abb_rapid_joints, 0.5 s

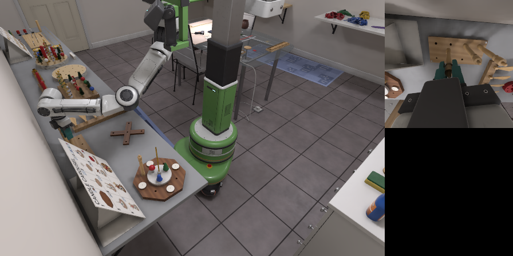R joints -26 59 66 65 -51 -95 -45, 899 -71 925, 1 0 -100, 26 -97 1, 18. Torso joints 516. Base. Camera 952 977 1718, -48 -58 -66, -78 63 1
MoveAbsJ [-26.3,58.5,66.0,64.9,-51.2,-95.4,-44.8], vmax, fine, tool0;
g_MoveTo 17.9;
Set_torso [515.6];
Set_base [0.0,0.0,0.0];

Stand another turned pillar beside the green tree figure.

MoveAbsJ [-49.8,56.6,78.1,93.5,-56.5,-102.2,-51.5], vmax, fine, tool0;
g_MoveTo 0.0;
Set_base [0.0,0.1,0.0];
